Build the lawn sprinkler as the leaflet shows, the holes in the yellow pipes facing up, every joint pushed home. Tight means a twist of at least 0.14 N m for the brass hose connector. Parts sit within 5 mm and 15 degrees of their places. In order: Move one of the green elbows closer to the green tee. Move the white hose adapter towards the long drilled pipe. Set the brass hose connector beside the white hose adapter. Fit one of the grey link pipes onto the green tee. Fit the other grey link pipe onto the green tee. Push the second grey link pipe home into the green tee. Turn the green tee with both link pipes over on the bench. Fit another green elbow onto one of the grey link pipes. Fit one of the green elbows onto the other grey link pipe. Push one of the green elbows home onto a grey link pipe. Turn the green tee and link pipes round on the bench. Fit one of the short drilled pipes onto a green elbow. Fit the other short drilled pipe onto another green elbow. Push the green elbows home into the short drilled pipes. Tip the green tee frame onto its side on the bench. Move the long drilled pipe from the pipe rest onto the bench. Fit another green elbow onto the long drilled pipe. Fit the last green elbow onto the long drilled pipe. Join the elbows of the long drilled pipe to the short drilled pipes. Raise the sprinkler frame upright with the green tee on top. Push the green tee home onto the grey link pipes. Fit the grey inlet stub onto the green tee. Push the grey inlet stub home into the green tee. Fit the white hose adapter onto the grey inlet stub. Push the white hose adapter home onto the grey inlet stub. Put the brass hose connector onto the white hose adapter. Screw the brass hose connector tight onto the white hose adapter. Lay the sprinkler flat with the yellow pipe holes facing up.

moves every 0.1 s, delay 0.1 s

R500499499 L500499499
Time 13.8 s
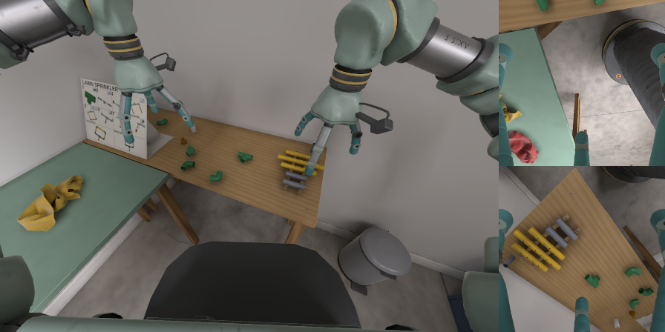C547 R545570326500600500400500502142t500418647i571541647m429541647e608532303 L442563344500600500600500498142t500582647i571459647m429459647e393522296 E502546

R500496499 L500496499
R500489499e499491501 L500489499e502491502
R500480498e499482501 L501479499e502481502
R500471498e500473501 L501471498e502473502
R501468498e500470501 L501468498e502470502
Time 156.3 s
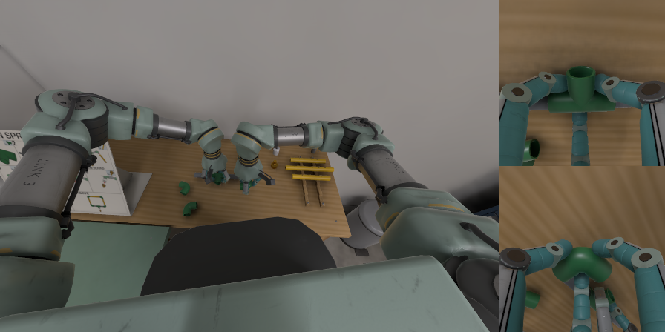C554 R504639332499600500405499470027t500480646i517510646m480512647e574578326 L469649342498600499410498456030t500521645i517488645m478484645e419553312 E493553

R519511538501510500500
R508513525
R499515513
R492517506
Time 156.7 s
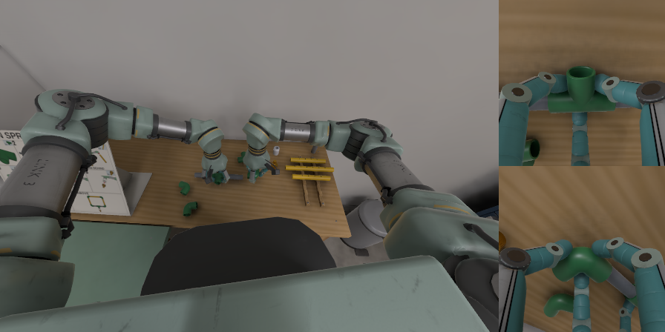C554 R508643343499600500402499478027t500480646i517510646m479511647e576580325 L469649342498600499410498456030t500521645i517488645m478484645e419553312 E493553

R491514502
hold
hold
Lt501476487i459516469m544524463
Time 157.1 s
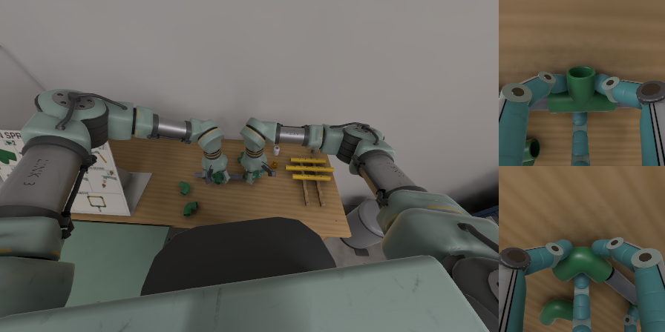C554 R506647343499600500402499478027t500480646i517510646m479512647e574582325 L469649342498600499410498456030t500521645i517488645m478484645e419553312 E493553

hold
hold
R498501499501500500500
R496502499503500500500
R494504499504500499500
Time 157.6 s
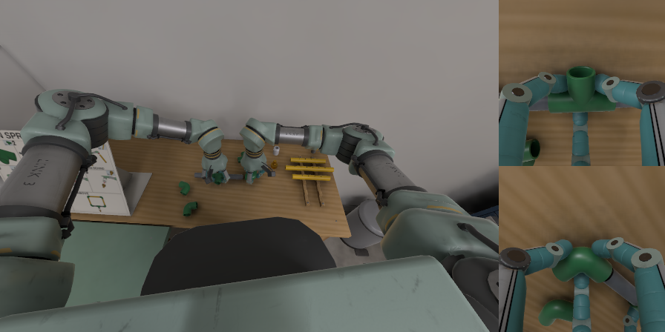C554 R505647343499600501402499478027t500480646i517510646m479512647e573582325 L469649342498600499410498456030t500521645i517488645m478485646e419553312 E493553

R494503499504499499500
R496502499
hold
R499500499t499515493i482493491m522486487
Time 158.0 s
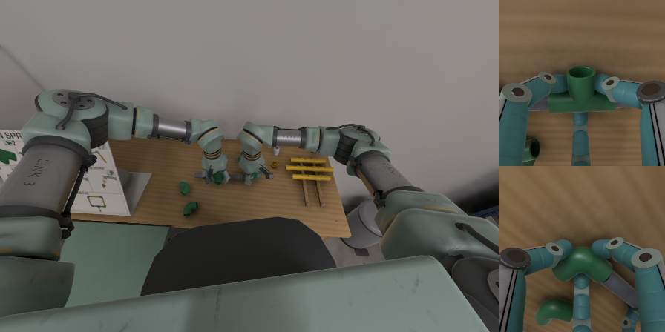C554 R504649344500600504403501478027t500480646i517510646m479511647e572583325 L469649342498600499410498456030t500521645i517488645m478485646e419553312 E493553

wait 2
R499500500
R499500501501499500500
R498500501
R496500500
R494500500
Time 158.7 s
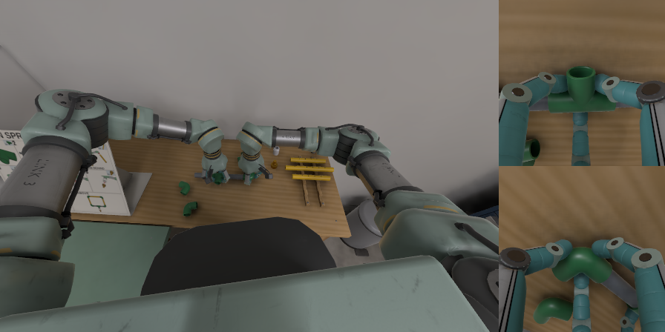C554 R503649344499600505403501477027t500480646i517511646m479511647e571583325 L469649342498600499410498456030t500521645i517488645m478485646e419553312 E493553

R493500500
R493500500
R492500499
hold
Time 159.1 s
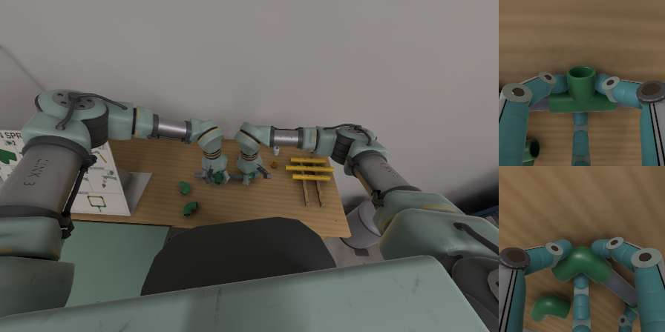C554 R502649344500600505403501477027t500480646i517510646m480511646e570583325 L469649342498600499410498456030t500521645i517488645m478485646e419553312 E493553

hold
R496499499t499516493i483495493m522488488
hold
hold
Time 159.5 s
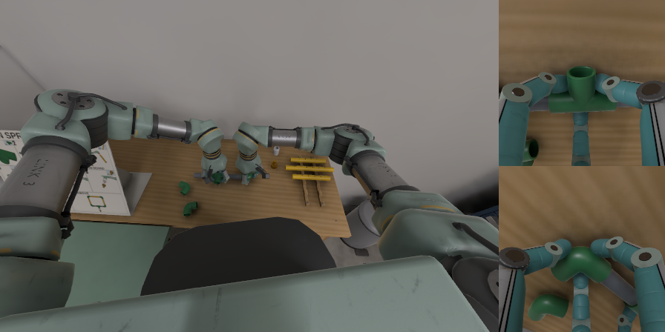C554 R501649344500600506403501477027t500479646i518509646m480511646e569583325 L469649342498600499410498456030t500521645i517488645m478485646e418553312 E493553

R497500499500499501500
hold
R496500499
R494500498
R493500498
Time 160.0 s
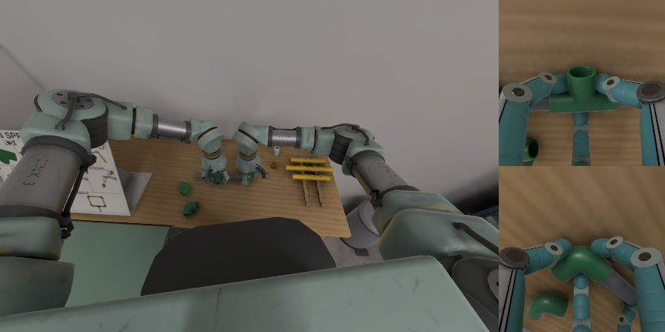C554 R501649344500600505403501476027t500479646i518509646m480511646e569583325 L469649342498600499410497456030t500521645i517488645m477486646e418553312 E493553

R492499498
R491499499
R491500499 Lt501475486i460516469m545521462
R491500499
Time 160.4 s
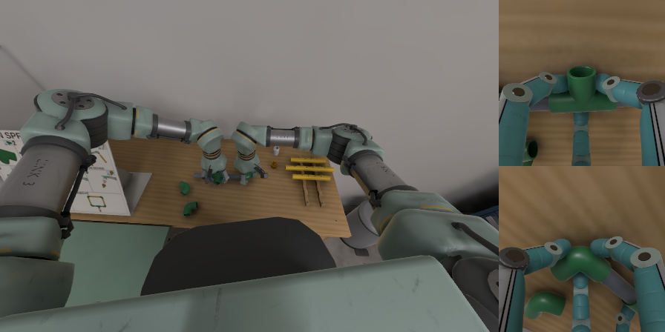C554 R499649344500600505403501476027t500478647i518509646m480510646e567583326 L468649342497600499410497456030t500522645i517489645m477486645e418553312 E493553

R491500499
Rt499517492i483497493m522488487
hold
R497499498
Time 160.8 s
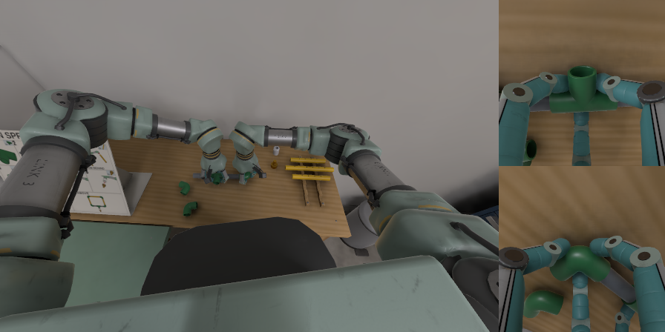C554 R498649345500600505403501477027t500477647i518508646m480509646e566583326 L468649343497600499410497456029t500522645i516489645m477486645e418553312 E493553

R500499498
R503499498
R504500498
R504500498
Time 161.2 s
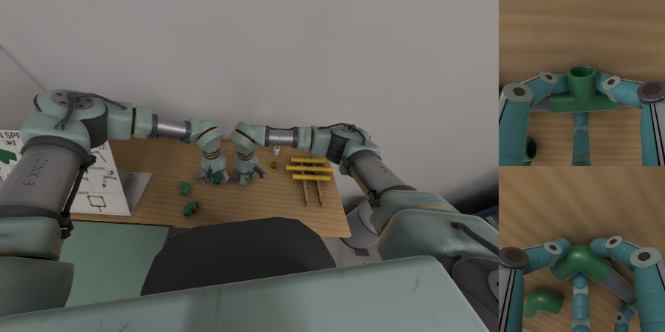C554 R499649344500600505403501476027t500478646i518508646m480510646e567583326 L469649342497600499410497456029t500522645i517489645m478486645e419553312 E493553

hold
hold
hold
Rt499516493m522487488
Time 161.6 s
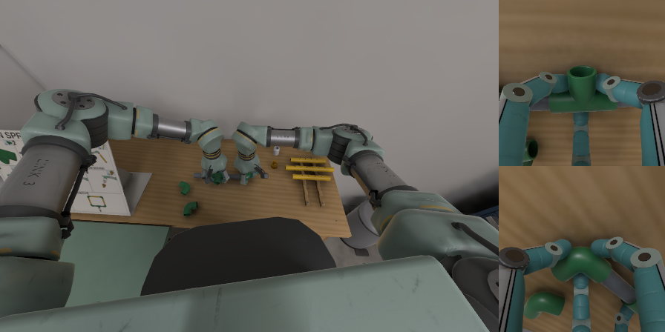C554 R500649344499600505403500476027t500479646i517510646m480511646e568583326 L469649342498600499410497456029t500522645i517489645m478486645e419553312 E493553

Rt499516493
Rt499512495i488497495m517490491
Rt500504499i496499499m506496498
Rt500499500i501500500m499500500
Rt500498500i502501500m499501500
Rt500497500i502502500m498501500
Rt500496500i503502500m497502500
Rt500492500i507505501m493505500
Rm495504500
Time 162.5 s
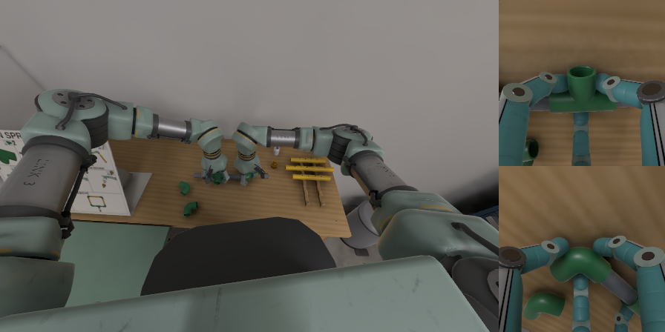C554 R499649344499600505403500476034t500475647i520511646m476512647e568583325 L469649342498600499410498456029t500522645i517489645m478486645e419553312 E493553

Ri506504501m498502500 Lm545521464
Ri506504500
hold
Ri504503500
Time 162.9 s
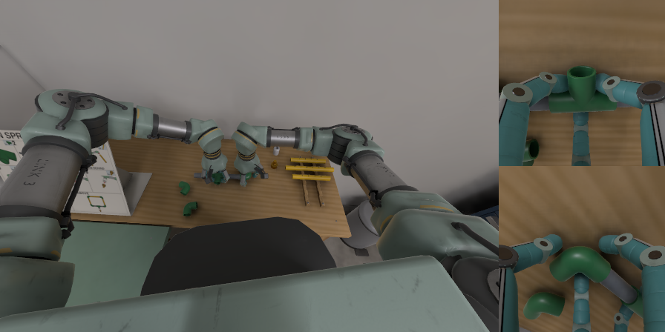C554 R499649344499600505403500476047t500468647i526515646m472516647e568583325 L469649342498600499410498456030t500522645i517489645m478486645e419553312 E493553

R501497499i503502501
R503486498
R505474499
R505463506500498500500i499499500
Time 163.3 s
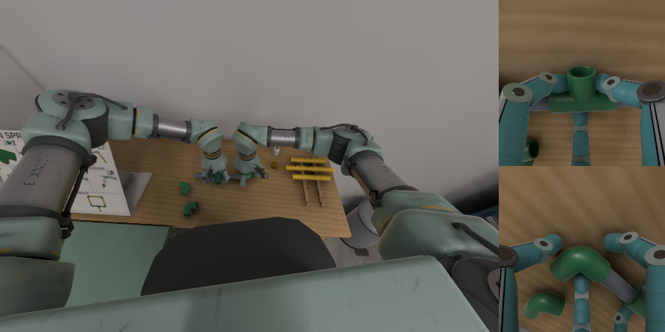C554 R500648344499600505403500476050t500468647i530517647m472516647e568583325 L469649342498600499410498456030t500522645i517489645m478486645e419553312 E493553

R503460516499494500500i498499500
R498465532498489500500
R493472546497485499500i498499500 L501498499
R489479555496482499500 L501485499
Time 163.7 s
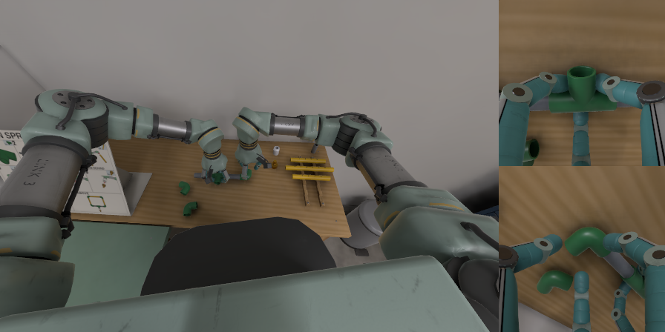C554 R500636350499600504405500470049t500468647i529517647m472516647e567573328 L469649342498600499410498456030t500522645i517489645m478486645e419553312 E493553

R488484555496482500500 L500471499
R490493544498485500500 L498460499500505500500
R493502530499490501500 L495457499500510499500
R496506516500494500500 L492465499500516499500
